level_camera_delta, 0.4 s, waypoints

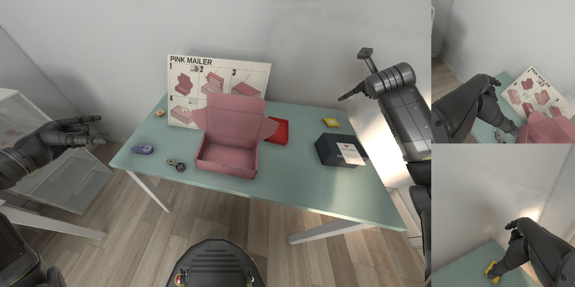R 549 307 513, 8 82 57, 91 -30 30, 72, tips 15 -12 123, 15 105 124, 6 44 74, -10 40 66, -21 39 60. L -305 263 269, 79 29 53, 58 -10 -81, 72, tips 15 12 123, 15 -105 124, 6 -43 74, -10 -40 66, -21 -39 60. Base. Head 0 42. Camera 1270, 0 77 64, 100 0 0

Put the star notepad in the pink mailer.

R515512479502533535499t500500500i500500501m500500500r500500501l501500500 L500500500500500500500t500500500i500500501m500500501r500500500l500500500 B500500500
